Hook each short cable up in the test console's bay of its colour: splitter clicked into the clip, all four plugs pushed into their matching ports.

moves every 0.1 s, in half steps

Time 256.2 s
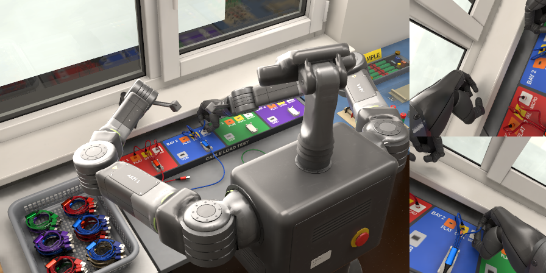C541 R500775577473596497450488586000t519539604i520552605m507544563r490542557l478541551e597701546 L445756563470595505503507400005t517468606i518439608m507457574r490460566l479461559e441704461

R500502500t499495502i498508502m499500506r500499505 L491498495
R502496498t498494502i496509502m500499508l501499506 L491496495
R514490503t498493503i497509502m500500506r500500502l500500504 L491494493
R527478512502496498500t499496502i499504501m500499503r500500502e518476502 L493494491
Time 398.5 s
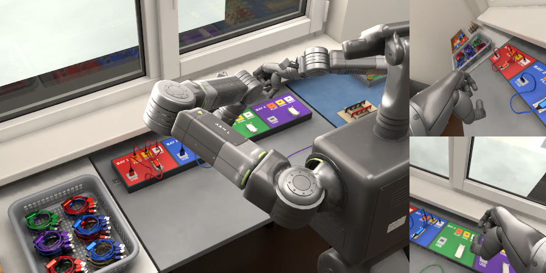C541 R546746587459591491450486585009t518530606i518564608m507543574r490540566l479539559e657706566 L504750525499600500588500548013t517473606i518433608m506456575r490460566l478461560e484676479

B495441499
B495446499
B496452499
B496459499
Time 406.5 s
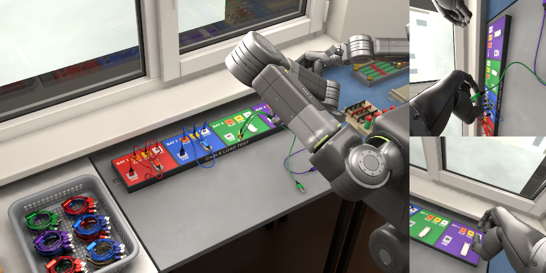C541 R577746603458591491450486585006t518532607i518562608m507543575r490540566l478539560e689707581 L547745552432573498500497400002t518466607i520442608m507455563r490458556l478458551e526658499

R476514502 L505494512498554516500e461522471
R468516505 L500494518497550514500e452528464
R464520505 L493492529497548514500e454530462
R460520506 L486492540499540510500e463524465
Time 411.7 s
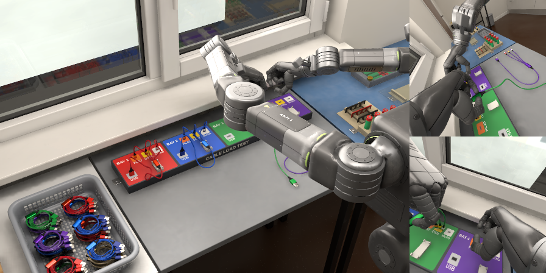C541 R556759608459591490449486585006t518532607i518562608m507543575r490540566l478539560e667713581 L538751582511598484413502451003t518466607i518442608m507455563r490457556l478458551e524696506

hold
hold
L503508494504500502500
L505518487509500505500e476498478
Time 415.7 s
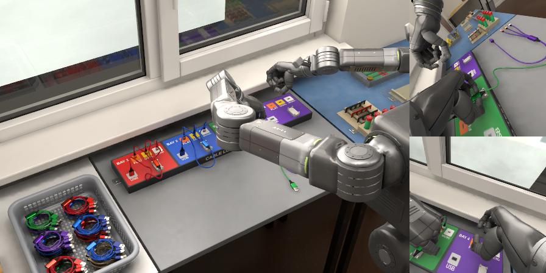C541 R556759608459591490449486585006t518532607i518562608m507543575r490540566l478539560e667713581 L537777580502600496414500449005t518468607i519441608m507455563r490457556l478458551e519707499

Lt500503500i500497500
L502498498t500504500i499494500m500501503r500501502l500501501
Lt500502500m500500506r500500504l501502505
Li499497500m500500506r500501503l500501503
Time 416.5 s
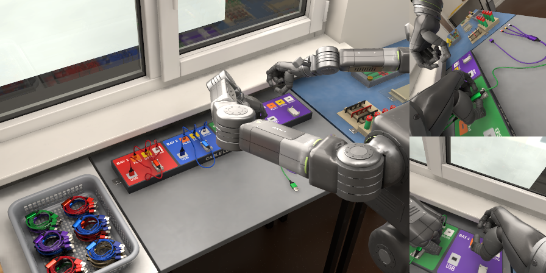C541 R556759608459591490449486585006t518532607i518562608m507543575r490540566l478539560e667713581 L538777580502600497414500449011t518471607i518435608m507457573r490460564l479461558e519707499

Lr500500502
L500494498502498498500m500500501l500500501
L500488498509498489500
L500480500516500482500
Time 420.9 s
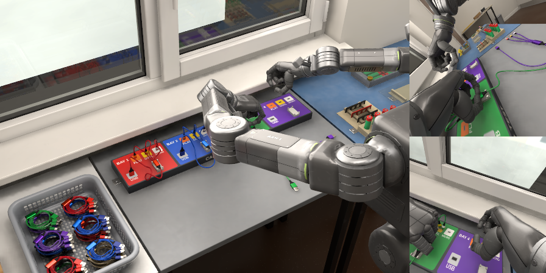C541 R556759608459591490449486585006t518532607i518562608m507543575r490540566l478539560e667713581 L538775581518598511416521450000t518460603i523450606m507455563r490457556l478458551e515712493

L506500501t505473478i504524476m500501503r500501502l501501502
Li502522480m499500500r500499500
Lt507473478i506524478m500499498r500499498l500499499
Li506525477m500499498
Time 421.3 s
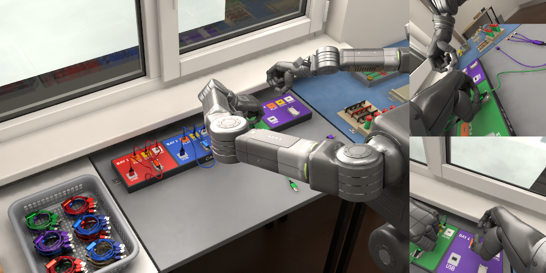C541 R556759608459591490449486585006t518532607i518562608m507543575r490540566l478539560e667713581 L538775581518598511416521450000t515458604i520449606m507455564r490457557l478459552e516712493

Ll500499499
Li507526475
Lt507475478i506524477m500500498r500499498l500499499
Lt506479482i506521481m500499497l500499498
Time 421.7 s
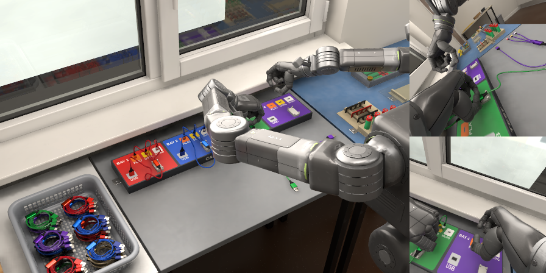C541 R556759608459591490449486585006t518532607i518562608m507543575r490540566l478539560e667713581 L538775581518598511416521450000t515457605i520449607m507455562r490457555l478458551e516712493

Lt505483486i505518485r500499498
Lt504487489i504514489m500499497r499499498l500499498
Lt503491493i503510493r499499498
Lt503496496i502505496m500499498r500499498l500499498
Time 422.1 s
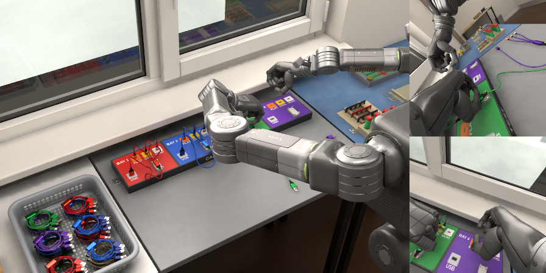C541 R557759608459591490449486585006t518532607i518562608m507543575r490540566l478539560e667713581 L539775581518598511416521450000t515458604i519449606m507454559r490456553l477456548e516712493

Lt502501499i501500499m500499498r500499498l500499499
L500496498t501504500i500497501m500500501r500499500l500501501
L496490496m500501504r500501503l501502503
L486484497508498503500m500502507r500501505l502503505
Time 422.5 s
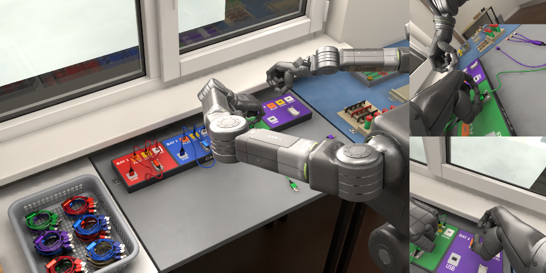C541 R556759608459591490449486585006t518532607i518562608m507543575r490540566l478539560e667713581 L538774581517598511416521450000t517462604i520447607m507454561r490457555l477458550e515712493

L470482497523494512500t501496499i501504498m500502507r500502505l502502505
L467488495528494515500t503483491i503516489r500501504
L482498496517496510500t500503502i499498501m499501510r500502509l500502507
L500506498t500501502i499497502l500502506
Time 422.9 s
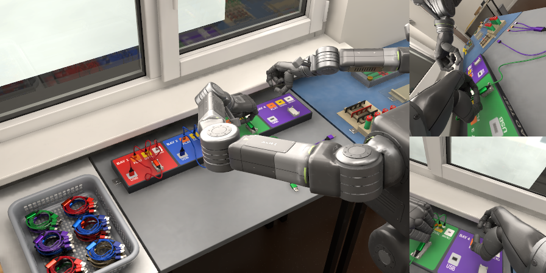C541 R556759607459591491449486585006t518532607i518562608m507543575r490540566l478539560e667713581 L532773581509596525416521450000t517459604i520449606m507456568r490459561l479460555e510711486

L506508501i500497502
L506508501i500499501
L506508501t501498501
L504506500t501499499i500502499m500500499
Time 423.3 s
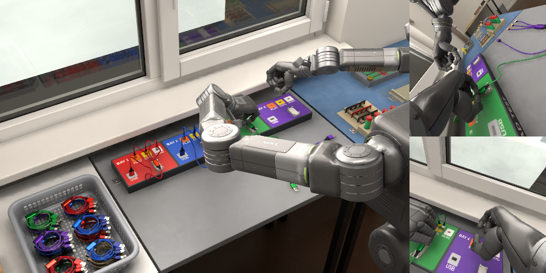C541 R556759608459591490449486585006t518532607i518562608m507543575r490540566l478539560e667713581 L533775582509596525416521450000t517460606i520447607m506457575r490460566l478461559e511712486

Lt502486491i502513491m500500497r500500498l501499498
L502504498t504476480i505521481r500500497
Lt504478483i505519484m500500497r500500497l501499497
Lt506474477i506523479m500500497r500500497
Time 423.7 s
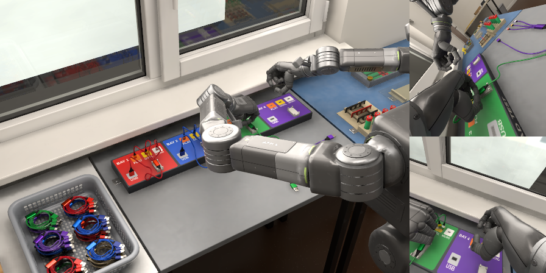C541 R556759608459591490449486585006t518532607i518562608m507543575r490540566l478539560e667713581 L534775582509596525416521450000t517458604i519448606m506457571r490460563l479460557e511713486

Lm500500497r500500497l500500498
Lt506474477i507524478m500500497r500500497l500500498
Lt506473477m500500497r500500497l500500498
Li507525478m500500497r500500497l500499498
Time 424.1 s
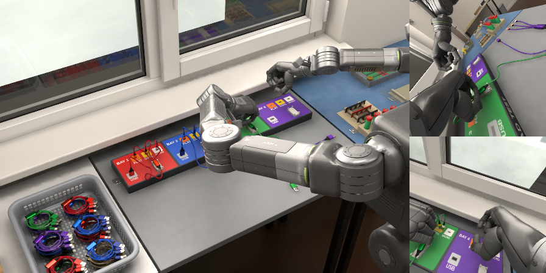C541 R556759608459591490449486585006t518532607i518562608m507543575r490540566l478539560e667713581 L533775582509596525416521450000t517458605i519448606m506457567r490460560l479460554e511713486

Li507526478m500500497l500499498
Lt506473476i507526477m500500497r500499497l500499498
Ll500499498
Lm500499498
Lr499499499
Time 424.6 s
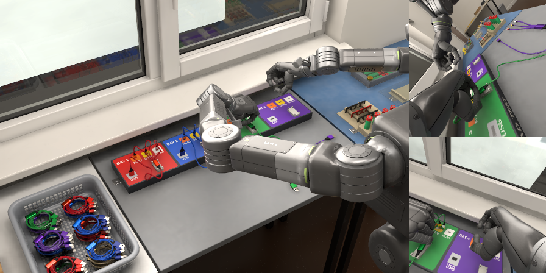C541 R556759608459591490449486585006t518532607i518562608m507543575r490540566l478539560e667713581 L533775582509596525416521450000t517457605i519448606m506456563r490459557l478458551e511713486

Lm500499499
Lr500498499
hold
hold
Lt505476478i506524479m500499498r499499498l500499498
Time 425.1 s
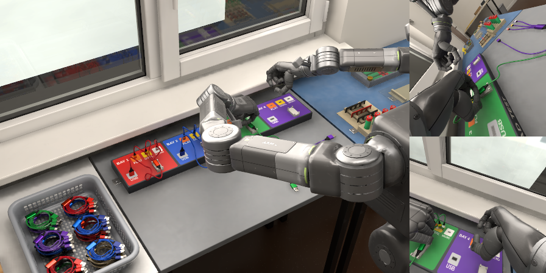C541 R556759608459591490449486585006t518532607i518562608m507543575r490540566l478539560e667713581 L533775582509596525416521450000t517457605i519448606m506455563r490457556l478458551e511713486

Lt505480482i506521483m500499497
Lt504483486i505517487r499499498
Lt503484487i504517488m500499498r500499498l500499498
L500502498504500498500t506474477i507524478m500500501r500499500l500500501
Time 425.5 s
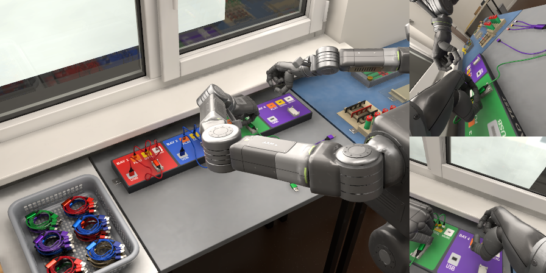C541 R556759608459591490449486585006t518532607i518562608m507543575r490540566l478539560e667713581 L534775582509596525416521450000t517458605i519448606m506454560r490456554l477457549e511713486

L498500496509500487500t506473476i507525477r500500501
L495498494514500477500m500501502l501501502e501528486
L493498495516500474500i507526477
L495500494512500481500m500500501r500500501
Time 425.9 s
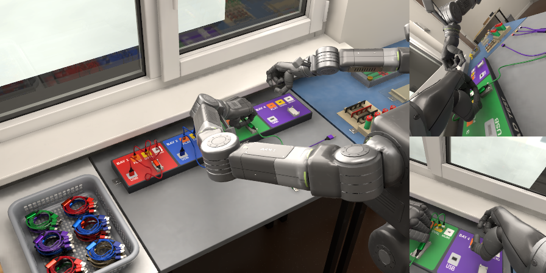C541 R556759608459591490449486585006t518532607i518562608m507543575r490540566l478539560e667713581 L533775582523591534420538453000t517457605i519448607m506455562r490456555l478458550e511718484

L502502498507500489500t506473475i507527476e512530497
L506502499
L508504501
L508506501
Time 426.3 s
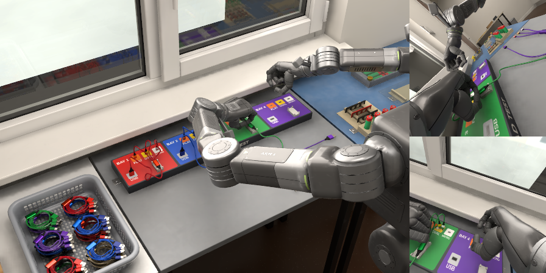C541 R556759608459591491449486585006t518532607i518562608m507543575r490540566l478539560e667713581 L533775582526590536422541454000t517457605i519448607m506455562r490456556l478458551e512721483

hold
Lt506474475i507526476
Lt505477479i506523480m500499498r500499498l500499498
Lt504481483i505520484
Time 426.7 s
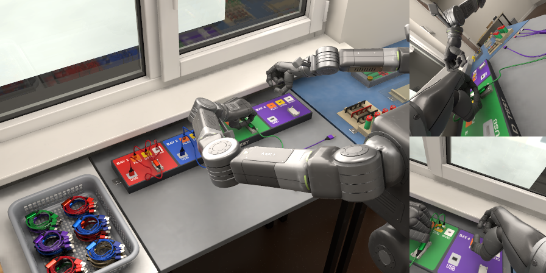C541 R556759608459591490449486585006t518532607i518562608m507543575r490540566l478539560e667713581 L533775582526590536422541454000t517457605i519448607m506454561r490456555l478457550e512721483

Lt503485487i504516488m500499498r500499498
Lt502489491i503512492m500499498r500499498l500499498
Lt502493494i502508495m500499498
Lt501498498i501503499m500499498r499499498
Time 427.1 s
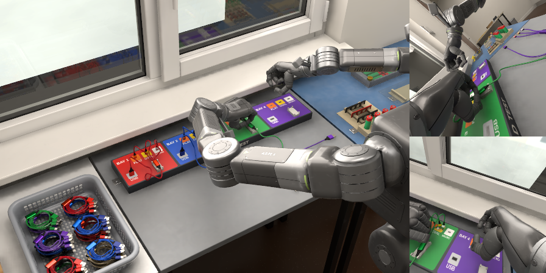C541 R556759608459591490449486585006t518532607i518562608m507543575r490540566l478539560e667713581 L534775582526590536422541454000t517459604i519449606m506453559r490456553l477456548e512721483

Lt500502500i500498501m501500500r499499499l500500501
Lt500502501m500501503r500500502l501502503
L502502498t500502500i500498502m500502506r500501504l501503505
L500494496m500502506r500502505l502503505
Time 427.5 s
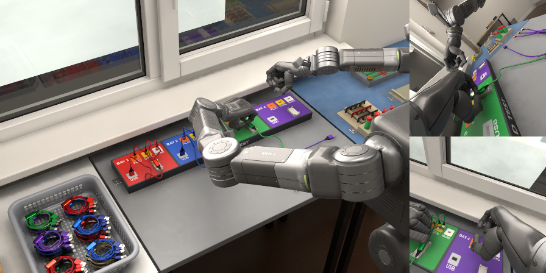C541 R556759608459591490449486585006t518532607i518562608m507543575r490540566l478539560e667713581 L533775582526590536421541454000t517461605i520448606m506455563r490457556l478459551e512721483

L495488494t501496498i501502500m500501505r500502505l501502504
L493484493t503483489i503514490m500501503
L493486495t505474480i505523479m500500501r500500501
L500496496t506475479i506523479m500499498r500499497l500499498
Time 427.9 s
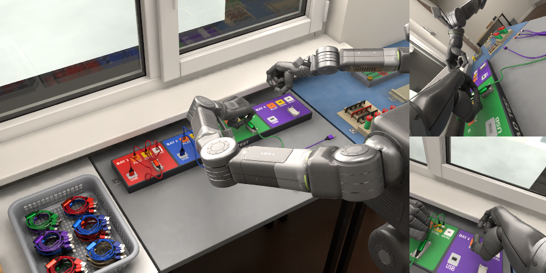C541 R556759608459591490449486585006t518532607i518562608m507543575r490540566l478539560e667713581 L532773581526590536421541454000t517458604i520449606m507456566r490458560l478460554e511720482

L504504500t505478483i506520483m500500497r500499497
L506506501t504482486i505517486m500500497
L506506501t503486490i504513490m500500497r500499498l500499498
L506506501t502491493i503509493r500499498l500499498
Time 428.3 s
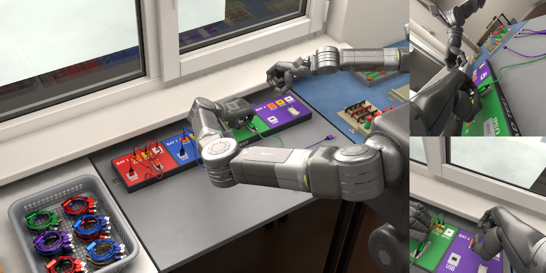C541 R556759608459591490449486585006t518532607i518562608m507543575r490540566l478539560e667713581 L533775581526590536421541454000t517458604i519449606m507455563r490457556l478459551e512721483

L504504502t501495496i502505496m500499497r500499498
L504502500t501500499i502500499r500499498l500499498
L504504500t500504501i500497502m500499498
Lm500500502r500500501l501500501
